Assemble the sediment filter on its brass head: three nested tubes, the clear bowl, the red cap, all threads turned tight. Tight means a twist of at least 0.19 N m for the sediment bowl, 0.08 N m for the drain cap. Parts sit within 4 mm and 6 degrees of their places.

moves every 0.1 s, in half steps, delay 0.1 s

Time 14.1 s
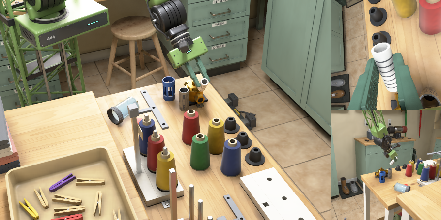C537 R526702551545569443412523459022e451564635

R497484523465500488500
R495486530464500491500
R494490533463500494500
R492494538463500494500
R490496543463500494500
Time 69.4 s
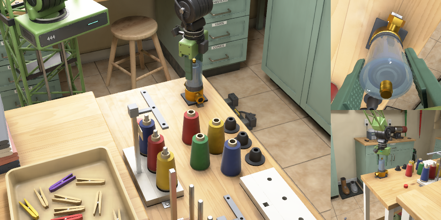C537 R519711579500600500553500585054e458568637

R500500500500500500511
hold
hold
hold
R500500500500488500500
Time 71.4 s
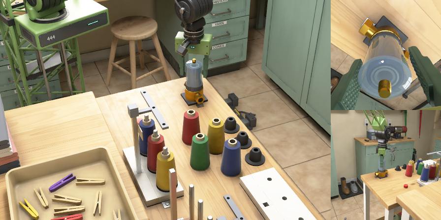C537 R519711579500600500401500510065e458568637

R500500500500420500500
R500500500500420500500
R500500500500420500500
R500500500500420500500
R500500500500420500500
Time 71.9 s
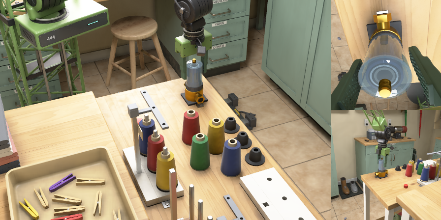C537 R519711579500600500421500439065e458568637

R500500500500420500500
R500500500500420500500
R500500500500424500500
R500500500500436500500
R500500500500452500500
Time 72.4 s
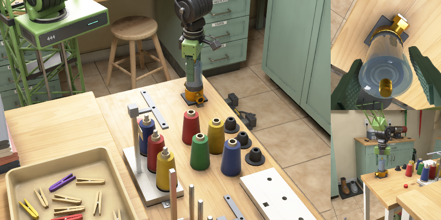C537 R519711579500600500481500402065e458568637

R500500500500476500500
hold
hold
R500500500500500500460
R500500500500500500460
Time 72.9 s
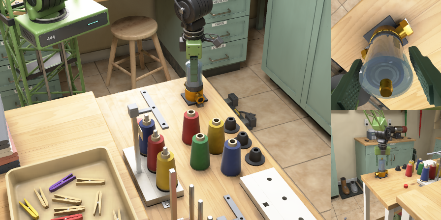C537 R519711579500600500497500400065e458568637

R500500500500500500460
R500500500500500500460
R500500500500500500490
R500500500500500500490
R500500500500512500490
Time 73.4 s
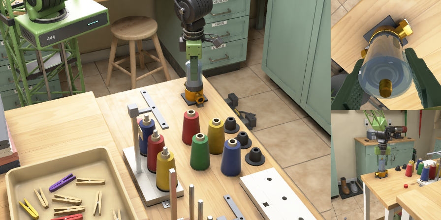C537 R519711579500600500497500400054e458568637

R500500500500544500500
R500500500500572500500
R500500500500582500500
R500500500500582500500
R500500500500582500500
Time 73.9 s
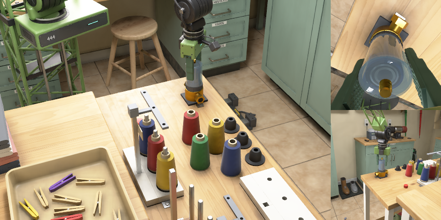C537 R519711579500600500447500415054e458568637

R500500500500584500500
R500500500500584500500
R500500500500582500500
R500500500500580500500
R499500498500576500500
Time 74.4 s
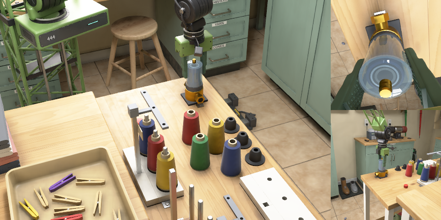C537 R519711579500600500403500476054e458568637

R499500498500570500500
R499500498500564500500
R498500501500560500500
R498500501502552499500
R497500499500542500500
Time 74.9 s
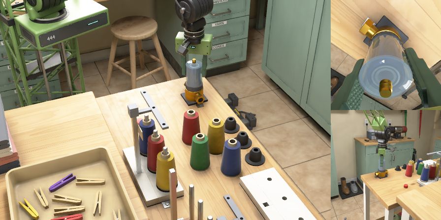C537 R519711579500600500404500528055e458568637

R497500499500526500500
R498500501500512500500
hold
hold
R497500499500504500513
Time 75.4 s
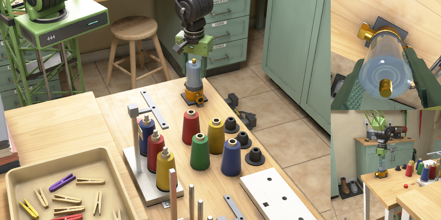C537 R519711579500600500411500545054e458568637

hold
hold
hold
R501494502
R500468500
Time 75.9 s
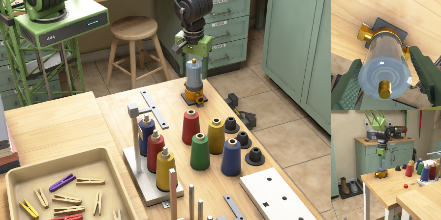C537 R519710579500600500412500547067e458567637

R500438500
R500414500500492500500
R497408497500484500485
R481424486500476500500
R465454473500468500500
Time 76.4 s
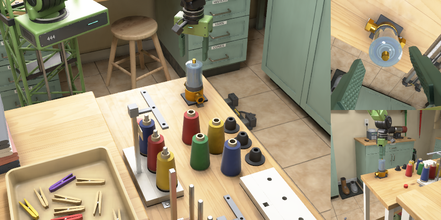C537 R517690578500600499407500537055e450558643

R448492459501464502500
R434518449501466502500
R424534442500466500500
R422538441500466500500
R422540441500468500500
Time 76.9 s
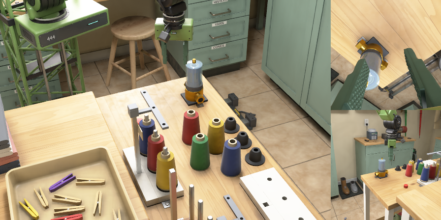C537 R501693566500600500400500508052e443558636

R424542442500468500500
R428546445500466500500
R431554448500466500500
R436568450500466500500
R444574458498466501500
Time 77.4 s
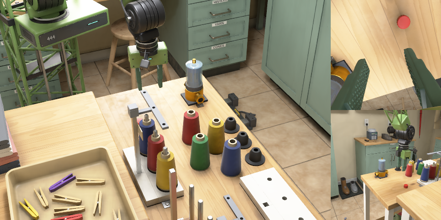C537 R482706551500600501403500477052e435564623

R457572468498468501500
R469560478498474501500
R485536489
hold
R499498498500500500500
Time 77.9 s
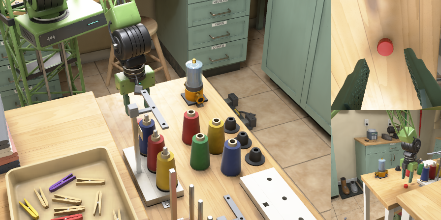C537 R473721544500600500410500456052e433572612

hold
hold
R503518501
R503536501500500500489
R502550499
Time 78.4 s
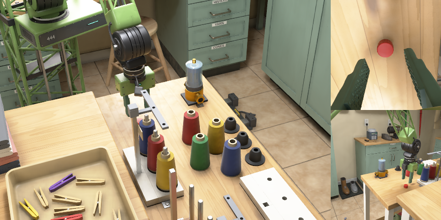C537 R474724544500600500410500456051e434574610

R500548500
R500542500
R500532500
R500518500
hold
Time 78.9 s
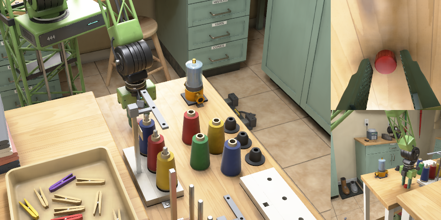C537 R474734544500600500410500456041e437580606

hold
R500498500500500500460
hold
hold
hold
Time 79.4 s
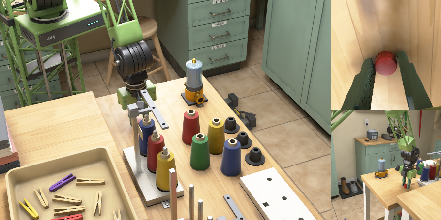C537 R474734544500600500410500456028e437580606

hold
hold
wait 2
R500470500500496500500
R500438500500490500500
R501410502500480500500
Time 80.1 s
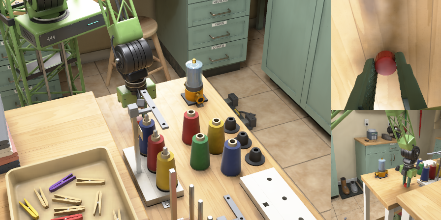C537 R474727544500600500412500453027e435576609

R503404501501472502500
R509400507501466502500
R516406513500464500500
R527422519500464500500
R536432529500464500500
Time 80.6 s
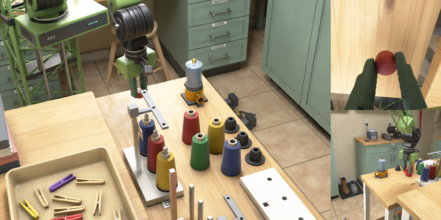C537 R477703547500600499430500429027e431563621

R548446537500464500500
R556458542502464499500
R568472550503464501500
R576482558500464500500
R582492562500466500500
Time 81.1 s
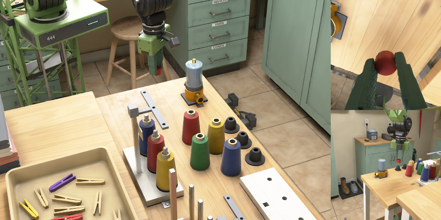C537 R493692559500600500458500409027e437558632

R582500563500468500500
R584502563500466500500
R582500563500466500500
R572508555502472499500
R557514544502478499500
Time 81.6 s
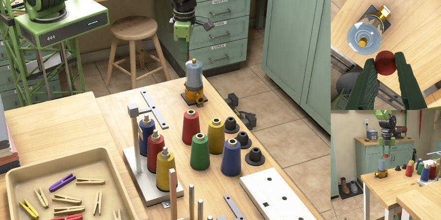C537 R515693576499600500487500401027e450560641

R531510524500486500500
hold
hold
R499500498
hold
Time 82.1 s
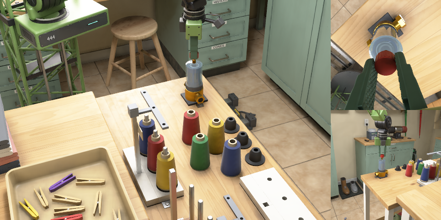C537 R519694579499600500493500400027e452560642

R500506500
R499514498
R499520498
R500518500
R500510500
R500504500
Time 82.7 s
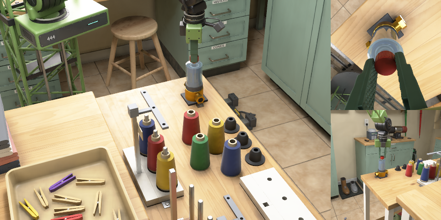C537 R519697579499600500493500400027e454562641

hold
hold
R500502500499534498500
R500502500499570498500
R500502500500584500500
R500502500500584500500
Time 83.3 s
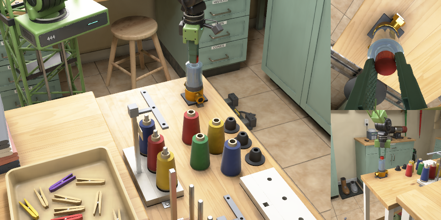C537 R519697579500600500461500408027e453562641

R500502500500582500500
R500502500500582500500
R500502500500582500500
R500502500500584500500
R500502500500584500500
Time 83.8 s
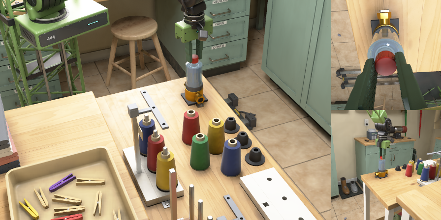C537 R519698579500600500411500454027e453562641

R500502500500582500500
R500502500500582500500
R500502500500584500500
R500502500500584500500
R500502500500582500500
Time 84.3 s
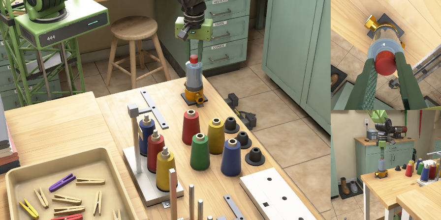C537 R519698579500600500408500538027e453562641

R500502500500582500500
R500502500498584501500
R500502500498584501500
R500502500500582500500
R500502500500582500500
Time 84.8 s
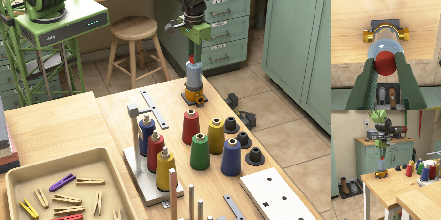C537 R519698579499600500461500592027e454562641

R500502500500582500500
R500502500500584500500
R500502500500582500500
R500502500498570501500
R500502500498556501500
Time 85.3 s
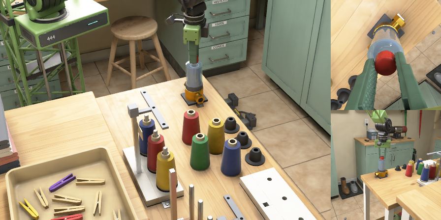C537 R519698579500600500535500594027e454562641

R500502500500532500500
hold
hold
R500502500500500500510
hold
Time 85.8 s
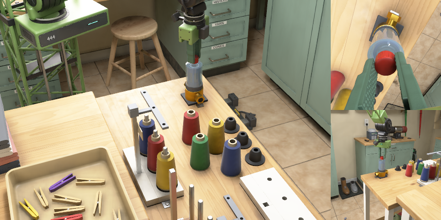C537 R519698579500600500553500585027e454562641

hold
R500500500
R500500500500494500500
R500500500500464500500
R500500500500434500500
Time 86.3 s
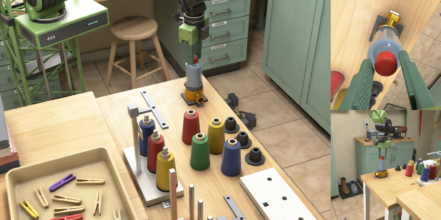C537 R519698579500600500549500587037e454562641

R500500500500420500500
R500500500500418500500
R500500500500418500500
R500500500500418500500
R500500500500418500500
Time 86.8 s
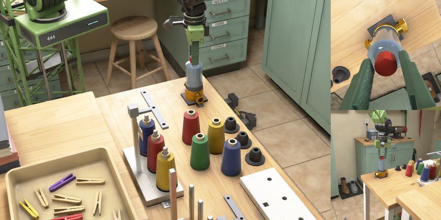C537 R519698579499600500477500597037e454562641

R500500500500418500500
R500500500500418500500
R500500500500418500500
R500500500500418500500
R500500500500418500500
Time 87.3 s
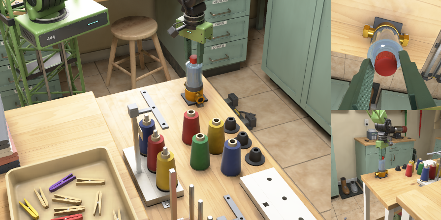C537 R519698579500600500415500553037e454562641

R500500500500418500500
R500498500500418500500
R500498500500418500500
R500500500501418502500
R500500500501418502500
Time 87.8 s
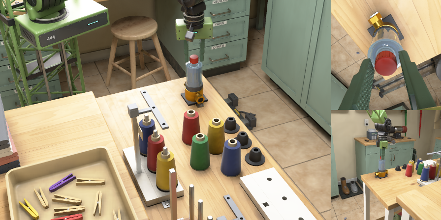C537 R519698579500600500401500487037e453562641

R500500500500418500500
R500500500500418500500
R500500500500418500500
R500502500500418500500
R500500500500420500500
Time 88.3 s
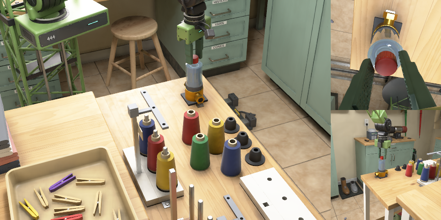C537 R519698579500600500438500421037e454562641

R500500500500420500500
R500500500500418500500
R500498500500418500500
R500500500501418502500
R500500500501418502500
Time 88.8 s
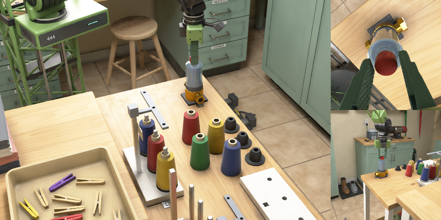C537 R519698579500600500518500402037e453562641

R500500500500418500500
R500500500500418500500
R500500500500418500500
R500500500500418500500
R500500500500418500500
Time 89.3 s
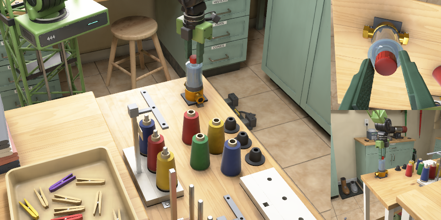C537 R519698579500600500581500442037e453562641

R500500500500418500500
R500500500500418500500
R500500500500418500500
R500500500500418500500
R499500498500422500500
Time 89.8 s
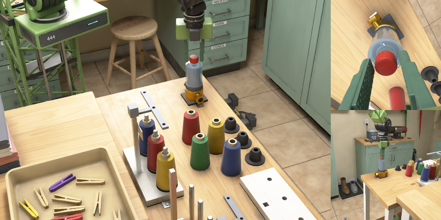C537 R519698579500600500599500515037e453562641

R500498500500432500500
R500500500500448500500
R500500500500474500500
hold
R500500500500500500500
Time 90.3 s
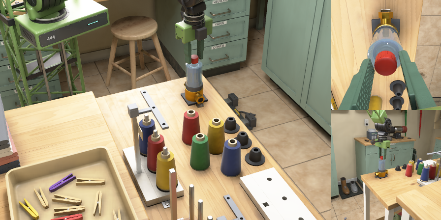C537 R519698579500600500582500557037e453562641

R500500500500500500463
R500500500
hold
hold
R500500500500510500500
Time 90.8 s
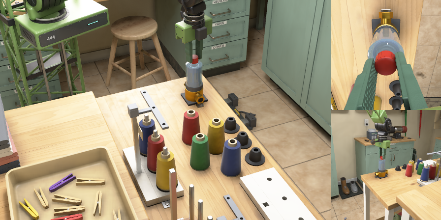C537 R519698579500600500582500557027e453562641

R500500500500540500500
R500500500500568500500
R500500500500580500500
R500500500500582500500
R500500500500582500500
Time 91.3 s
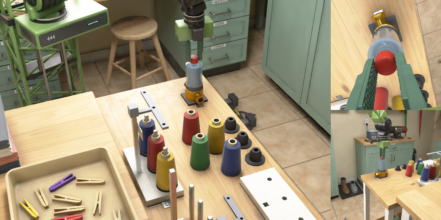C537 R519698579500600500599500510027e453562641

R500500500500582500500
R500500500500582500500
R500500500500582500500
R500500500500582500500
R500500500500582500500
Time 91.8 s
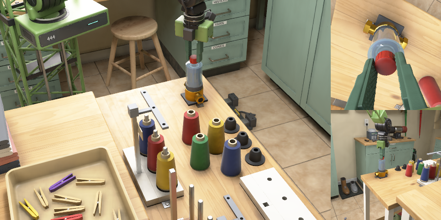C537 R519698579499600500583500444027e453562641

R500500500500582500500
R500500500500582500500
R500500500500582500500
R500500500500582500500
R500500500500582500500
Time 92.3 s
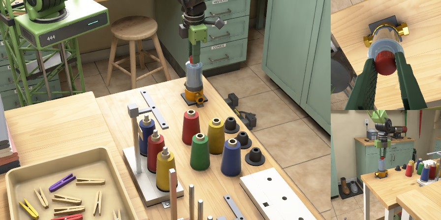C537 R519698579500600500513500401027e453562641

R500500500498582501500
R500500500498582501500
R500500500500582500500
R500500500500582500500
R500500500498582501500
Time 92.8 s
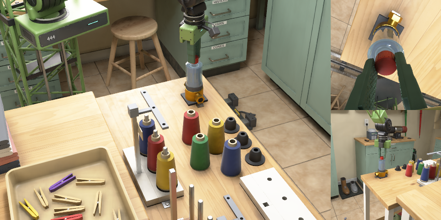C537 R519698579500600500440500420027e454562641

R500500500498582501500
R500500500500582500500
R500500500500582500500
R500500500500582500500
R500500500500582500500
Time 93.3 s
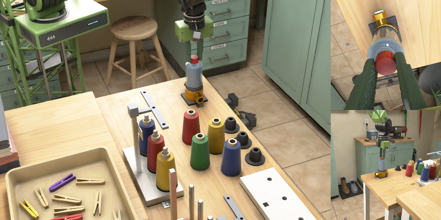C537 R519698579500600500401500484027e453562641

R500500500500582500500
R500500500498582501500
R500500500498582501500
R500500500500582500500
R500500500500582500500
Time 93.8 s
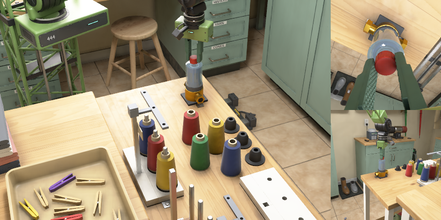C537 R519698579500600500418500557027e454562641

R500500500500582500500
R500500500500582500500
R500500500500582500500
R500500500500582500500
R500500500500582500500
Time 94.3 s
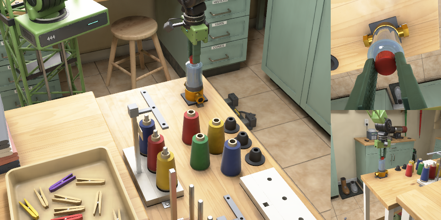C537 R519698579500600500474500597027e454562641

R500500500500582500500
R500500500500578500500
R500500500500566500500
R500500500500546500500
R500500500500522500500
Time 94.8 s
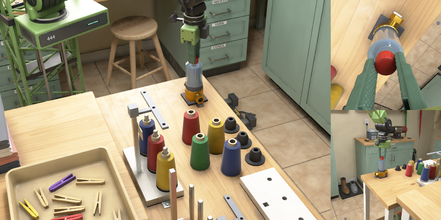C537 R519698579500600500548500588027e454562641

hold
hold
R500500500500500500510
hold
hold
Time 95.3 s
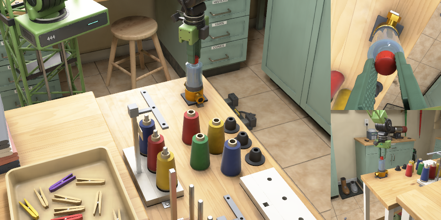C537 R519698579500600500553500585029e454562641

hold
R500500500500496500500
R500500500500470500500
R500500500500438500500
R500500500500420500500
